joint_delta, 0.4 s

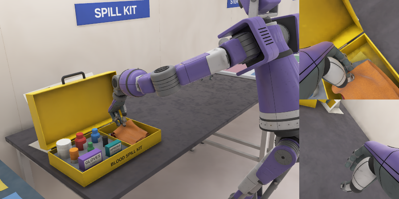R joints 97 73 -92 117 71 -43 14, 458 -228 172, 0 0 -100, 81 59 0, 36, tips 15 21 125, 24 72 126, 6 72 125, -10 40 66. L joints 76 58 -68 72 71 -63 15, 520 394 77, -36 0 -93, -93 -2 36, 0, tips 16 -42 122, 23 -57 124, 6 -57 124, -10 -43 56. Torso joints 483. Base. Camera -416 1188 649, 65 -68 -35, -73 -68 -4

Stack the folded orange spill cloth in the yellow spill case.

R500500500500500500500501t500500500i500500500m500500500r500500500 L500473500455503504479500t503478489i498512495m500510495r500501501 B500500500
